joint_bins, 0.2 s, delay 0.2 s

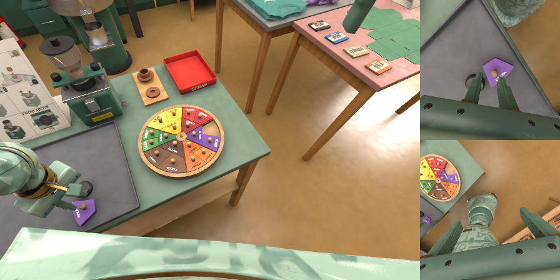R joints 134 46 -92 110 -103 132 -160, 361 -197 1285, 0 0 -100, 0 -100 0, 110. L joints -33 60 10 136 84 -103 136, 234 369 874, 1 -2 -100, -94 34 -2, 28. Torso joints 375. Base. Camera 121 5 1397, 53 4 -85, 8 -100 0

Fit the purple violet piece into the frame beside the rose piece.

128 128 128 128 128 128 128 255 128 127 127 128 127 128 128 66 128 128 128 128
